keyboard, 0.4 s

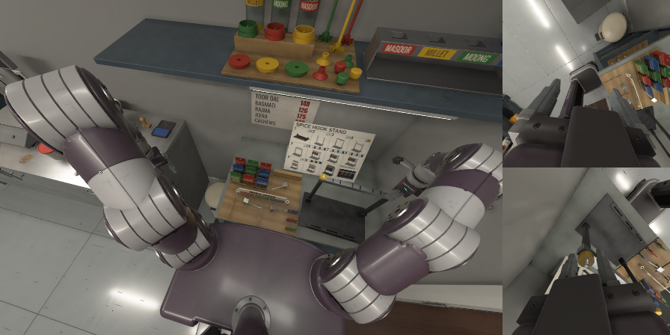R 581 697 309, 0 100 1, -81 0 -59, 38. L -336 590 333, -1 100 1, 81 0 59, 94. Base. Camera 982, 0 85 53, 100 0 0

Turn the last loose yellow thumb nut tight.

R> q43
